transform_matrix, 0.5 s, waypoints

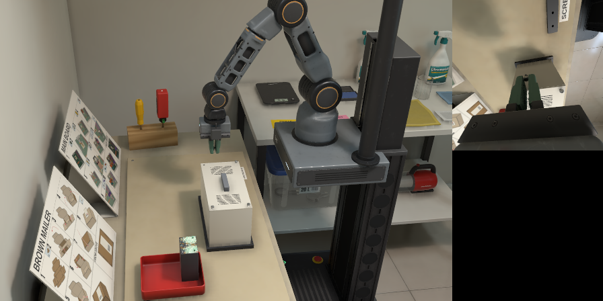R 412 50 991, 1 0 -100, -100 0 -1, 8. Base. Camera 595 1575 1920, -12 -84 -52, -99 13 2
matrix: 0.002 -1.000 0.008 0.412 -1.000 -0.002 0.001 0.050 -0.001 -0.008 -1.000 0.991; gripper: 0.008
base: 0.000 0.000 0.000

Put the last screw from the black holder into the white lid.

matrix: 0.002 -1.000 0.008 0.449 -1.000 -0.002 0.007 0.113 -0.007 -0.008 -1.000 0.993; gripper: 0.000
